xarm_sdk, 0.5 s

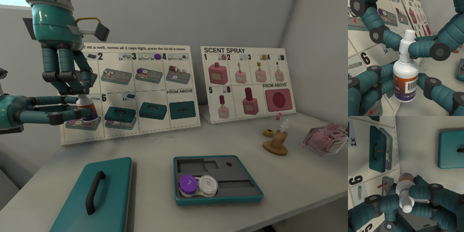R 498 115 149, 0 -1 -100, -100 1 0, 10, tips 0 -15 130, 12 11 131, -12 12 130. L 495 122 111, 33 -93 -19, -94 -34 1, 25, tips 0 21 145, 12 -21 147, -12 -21 146. Base. Head -14 26. Camera 194 -23 218, 87 -22 -44, -25 -97 0
right.set_servo_cartesian([498.4, 114.8, 148.8, 179.9, -0.4, -90.6])
right.set_gripper_position(68)
right.move_thumb(0.0, -15.4, 129.8)
right.move_index(11.5, 11.2, 130.7)
right.move_middle(-11.5, 12.4, 130.1)
left.set_servo_cartesian([495.4, 121.8, 111.2, 177.6, -79.3, -68.0])
left.set_gripper_position(168)
left.move_thumb(0.0, 20.8, 144.9)
left.move_index(11.5, -21.3, 146.6)
left.move_middle(-11.5, -21.0, 146.4)
base.move(0.0, 0.0, 0.0)
head.move(-14.2, 25.8)

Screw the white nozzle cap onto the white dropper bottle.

right.set_servo_cartesian([498.2, 115.3, 146.7, 180.2, -0.4, -140.9])
right.set_gripper_position(0)
right.move_thumb(0.0, -6.4, 125.8)
right.move_index(11.5, 3.2, 126.5)
right.move_middle(-11.5, 2.4, 124.1)
left.set_servo_cartesian([494.9, 121.4, 111.9, 178.1, -79.3, -68.6])
left.set_gripper_position(67)
left.move_thumb(0.0, 0.6, 137.0)
left.move_index(11.5, -5.1, 141.3)
left.move_middle(-11.5, -3.9, 140.4)
head.move(-14.3, 25.7)
